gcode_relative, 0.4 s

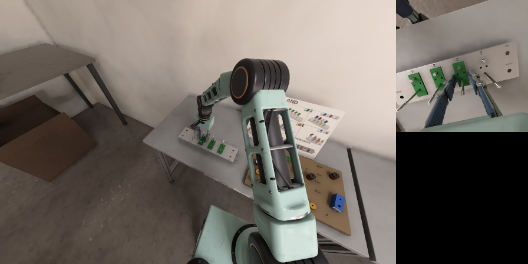R 467 340 30, -2 0 -100, 8 100 0, 40. Base. Head 24 50. Camera -10 166 694, 59 26 -77, 40 -92 0

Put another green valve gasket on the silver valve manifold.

G91 G1 X0.1 Y0.3 Z9.9 A0.0 B0.0 C0.0 S41.0
